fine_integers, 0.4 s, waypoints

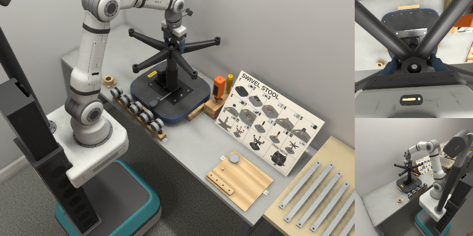R 565 33 1008, 0 0 -100, 2 -100 0, 86. Base. Camera -239 -814 1965, 43 44 -79, 72 -70 0
56513,3254,100764,31393,255,3,8613,0,0,0

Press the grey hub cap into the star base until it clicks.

56412,3254,100991,31393,255,-12,9357,14,3,-1
